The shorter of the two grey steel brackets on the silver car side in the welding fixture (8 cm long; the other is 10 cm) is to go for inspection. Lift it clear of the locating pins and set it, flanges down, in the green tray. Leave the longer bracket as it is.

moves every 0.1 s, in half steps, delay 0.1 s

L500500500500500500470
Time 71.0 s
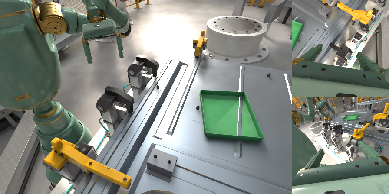C541 R359574320584535542543504410110e267597334 L461576388513583445401515499110e466577472

L504500490499496499500
L513500474496490499500
L522502452494480500500
L531504433492472500500
L538504423489468498500
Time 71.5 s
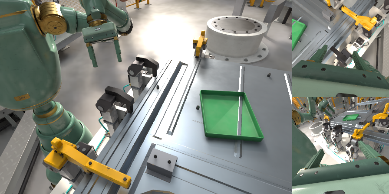C541 R359574320584535542543504410110e267597334 L467577376523580444403515482080e470570467

L537504420489468498500
R499498501 L539502419486468498500
L537502420486468498500
L537504420489466498500
L539504422489466498500e499384421
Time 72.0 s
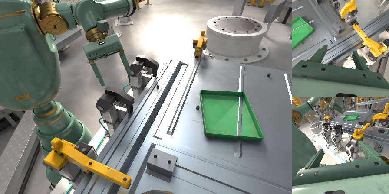C541 R359574320584535542543504410110e267597334 L477578356540574446412514454080e476540454

L537504420486466498500e492412408
L537506420487468499500e486430400
L537504420489468498500e480444395
L536504419487468496500e475462394
L537508420486466498500e473478396
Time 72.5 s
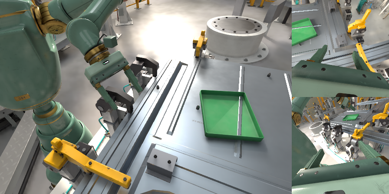C541 R359574320584535542543504410110e267597334 L487579334558568454431509428080e471521427

L539514425487466499500e471492398
L539522430489468498500e470506402
L540534442489470498500
L533536457490474499500
L523530478493482499500
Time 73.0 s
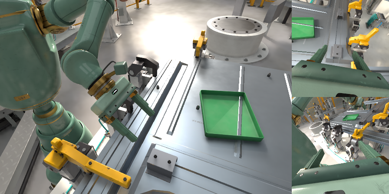C541 R359574320584535542543504410110e267597334 L498586317570563466455502411080e464523402

L512520492496490499500
L504508498
hold
hold
R500502500 L499502501
R500510500e483498495 L501512501e491496492
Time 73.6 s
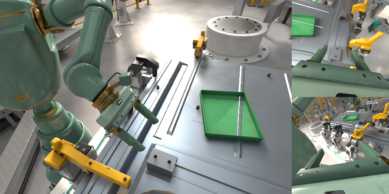C541 R359574320584535542543504410110e267597334 L500589315572562468459500409080e463525399

R500526500e470502489 L501528501e481496482
R499540499e468512487 L500540500e479508481
R499550499e471522490 L499550499e488524484
R500550500e477528493 L500550500500498500500e497534489
R500544503e484528491 L500544503e501536493
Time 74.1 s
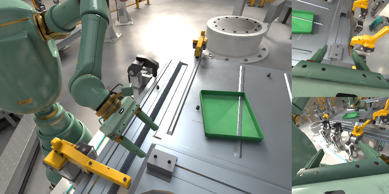C541 R359585320584535542543504410110e260601331 L500600315572562468459500409080e459530395

R500542503501500501500e485530492 L500540503e503534494
R499536501e488528492 L500536500e501530496
R499534501e487526491 L499534501e501528496
R500528503e488526489 L499526501e503526500
R499516504499500499500e490516488 L500514503e504520504
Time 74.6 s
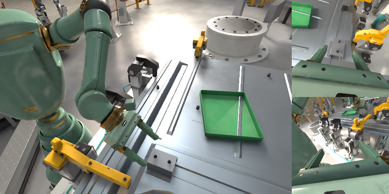C541 R359596320584535542543505410110e256609329 L500611315572562468460500409080e460538394

Re493502493 L500502503e502506504
hold
R499498501
hold
hold
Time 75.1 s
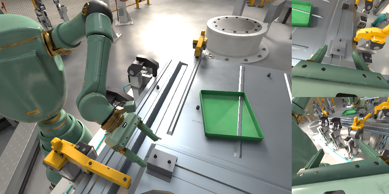C541 R359596320584535542543504410110e255609328 L500611316572562468460500408080e460539394

L510512498e510516501
L521524495e523538502
L531536490e528554502
L538542488499500499500e522556493
L531536493
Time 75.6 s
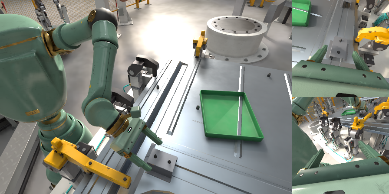C541 R359597320584535542543504410110e255609328 L505618314572562469460500408080e465549393

L520524496
L511512497
L507508498500500500460
L503504500500500500460
L500502500500500500460
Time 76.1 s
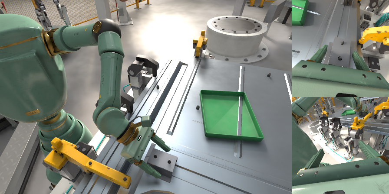C541 R359597320584535542543504410110e255609328 L510623313572562469460500408057e465552392

L499500501500500500490
L499500501500500500490
L499500501500500500490
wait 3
L500490500
L500476500
L500460500
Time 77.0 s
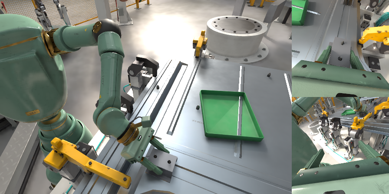C541 R359597320584535542543504410110e255609328 L510621312572562469460500408056e465551392

L499452501
L499444501e504482520
L499438501e509490522
L499448501e507490520
L500464500
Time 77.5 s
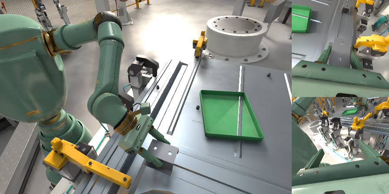C541 R359596320584535542543504410110e255609328 L510607313572562469460500408056e466547397

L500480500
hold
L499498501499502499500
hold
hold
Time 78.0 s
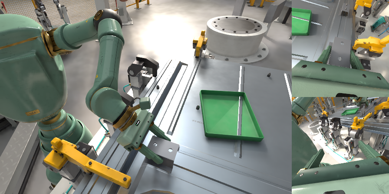C541 R359597320584535542543504410110e255609328 L510605313572561468459500409056e466546398

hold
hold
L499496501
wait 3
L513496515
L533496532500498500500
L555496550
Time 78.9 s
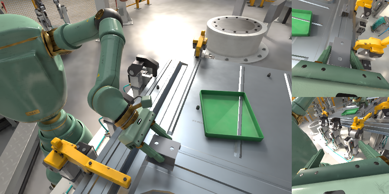C541 R359597320584535542543504410110e255609328 L513605316572561469460500408056e468546401

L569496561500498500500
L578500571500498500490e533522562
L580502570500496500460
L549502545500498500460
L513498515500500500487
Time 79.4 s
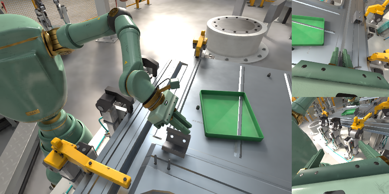C541 R359597320584535542543504410110e255609328 L532605332573562470462500408000e475550416

L499498501
hold
hold
L494508513510502495540
L484516523522504491540
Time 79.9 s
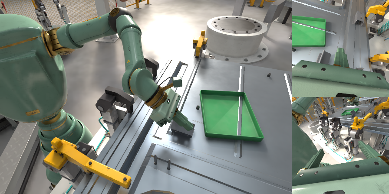C541 R359597320584535542543504410110e255609328 L531606333573562472461504408012e475550416

L481516526529504489540
L481516526533504487534
L483518528535504486500
L483518528532504486500
L483516525528504487500
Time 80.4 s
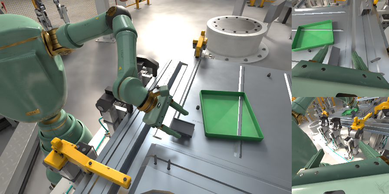C541 R359597320584535542543504410110e255609328 L526611340580558486460535415074e473548412

L485514522522504491500
L492508515513500495500
L497502506
L499500501501500501500
hold
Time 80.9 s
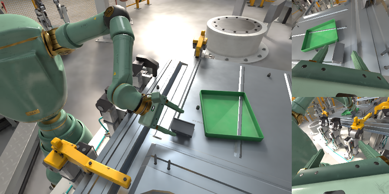C541 R359597320584535542543504410110e255609328 L524613343582556492460546421074e472547411

hold
L510512504500500500488
L519526506497500500500
L529540510496498502500
L536544511496498502500
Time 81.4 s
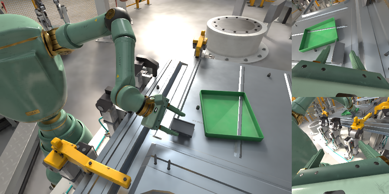C541 R359597320584535542543504410110e255609328 L528618344582556491461545420062e473550410

L529540510e510530504
L520528508
L512516505
L506508503
L503504503
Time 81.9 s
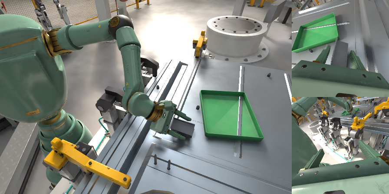C541 R359597320584535542543504410110e255609328 L533626346582556491461544419062e475555410

hold
hold
L500498500500500500460
L500498500500500500460
L499498501500500500460
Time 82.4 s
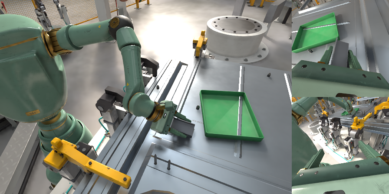C541 R359597320584535542543504410110e255609328 L534626346582556491461544419039e475555410

L499500501500500500490
L499500501500500500490
L499500501500500500490
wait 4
L499484501
L499466501500500503500
L496442504502498510500
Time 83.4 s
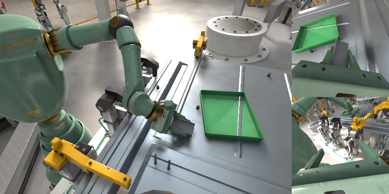C541 R359597320584535542543504410110e255609328 L534621346581558491460543419040e475554412

L495428509504496517500
L495436509505496515500
L496454507503498511500
L499474504
hold
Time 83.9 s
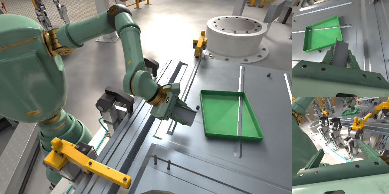C541 R359597320584535542543504410110e255609328 L533610348574567495457541420040e474547416

hold
hold
L499496501482482502500
L499496501462464503500
L500496500446450502500
L499498501436440504500e504508501
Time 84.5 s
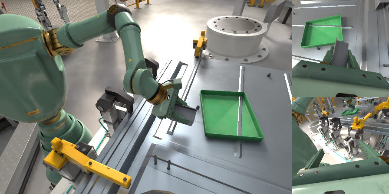C541 R359597320584535542543504410110e255609328 L533609348574567495473523407040e474547416

L497498500429434506500
L499498501428434505500
L499498501428434505500
L499496501429434506500
L499496501429434506500
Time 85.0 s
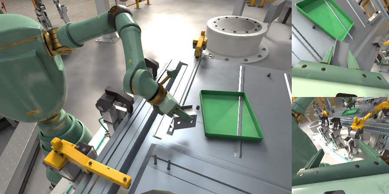C541 R359597320584535542543504410110e255609328 L533610348574567495532458415040e474548417

L497496500428434505500
L497498500428434505500e504510504
L499498501427434506500
L500498503427434506500
L499496501429434506500
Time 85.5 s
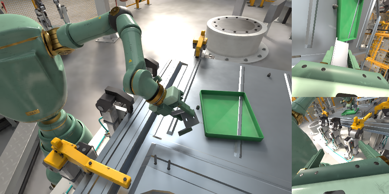C541 R359597320584535542543504410110e255609328 L533610348574567495566426493040e475550417

L497496500429434506500
L497496500428434505500
L499498501428434505500
L499498501429436506500
L499498501436442504500e504510504
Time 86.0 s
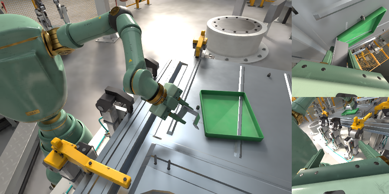C541 R359597320584535542543504410110e255609328 L533610348574567495547454575040e475549417

L499498501448452504500
L499512504468468506500
L496524504482478508500
L495532506488480510500
L495534506486480512500
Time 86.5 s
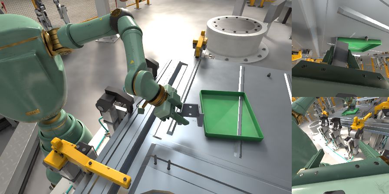C541 R359597320584535542543504410110e255609328 L532615349571571498514489598040e475552416

L495538506486478512500
L496538507488478513500
L496536504491484510500
L497530503495492506500
L497522503499496501500
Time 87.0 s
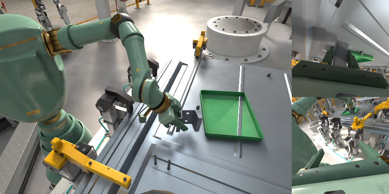C541 R359597320584535542543504410110e255609328 L532625350563578501499499600040e476555413

L496514502
L497504500
hold
hold
L499498501
L499502501
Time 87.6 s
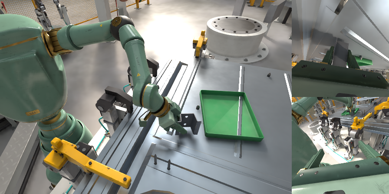C541 R359597320584535542543504410110e255609328 L531628350563578502498499600040e475556412

L499504501
L500504500
L500504500
L499502501
L499502501
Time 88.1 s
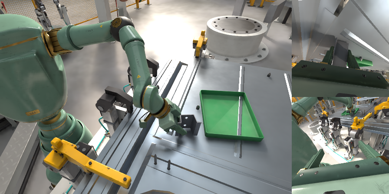C541 R359597320584535542543504410110e255609328 L531630350563578502498499600040e475557412

L499504501
hold
L499498501500500500500
hold
hold
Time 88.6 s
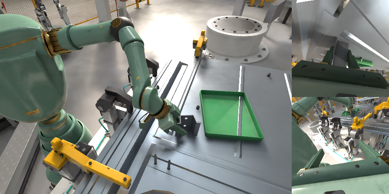C541 R359597320584535542543504410110e255609328 L531630350564577502498499600040e475557412

hold
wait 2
L499498501500500503540
L499496501
hold
L501492501
